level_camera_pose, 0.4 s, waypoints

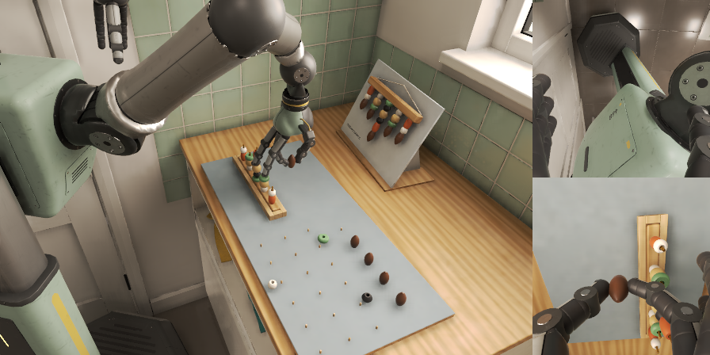R 65 584 801, -2 100 -1, -92 -2 -40, 15, tips 0 -20 145, 23 78 145, 0 13 146, -23 85 142. L -309 317 818, -7 98 -21, 38 -16 -91, 126, tips 0 76 145, 23 -74 147, 0 -74 147, -23 -74 147. Camera 728, 1 63 78, 100 -1 0
R516646450498600499408498460015t500500500i500500500m500500500r500500500 L423579455493598479538484409126t500500500i500500500m500500500r500500500

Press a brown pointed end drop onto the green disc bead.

R498639467498600499408497460001t500508497m500489495r500497501 L423579454493598479538483409126
